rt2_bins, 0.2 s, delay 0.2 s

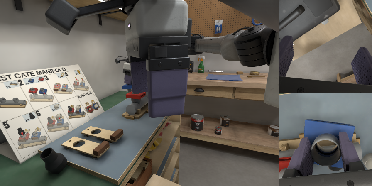R 387 -669 1041, 15 -14 -98, -56 -83 4, 42. L 448 -13 1147, 0 0 -100, 0 -100 0, 94. Base. Camera 507 187 1205, -19 -94 -27, -98 21 -4

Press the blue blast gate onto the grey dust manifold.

0 108 139 133 125 119 147 166 128 128 128 128 128 128 0 128 128 128
